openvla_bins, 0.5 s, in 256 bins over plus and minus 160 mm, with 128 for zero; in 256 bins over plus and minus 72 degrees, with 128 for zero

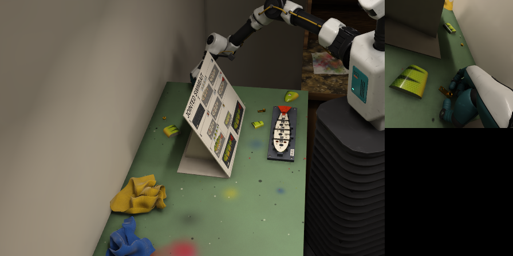R 46 -159 2155, 1 81 59, -67 44 -59, 11, tips 18 28 106, 18 66 108, 6 43 74, -10 40 66, -22 39 59. Base. Camera 1226, -5 -78 -63

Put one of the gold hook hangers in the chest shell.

128 128 128 128 128 128 3 128 132 128 129 119 127 128 128 128 128 128 128 128 128 128 128 128 128
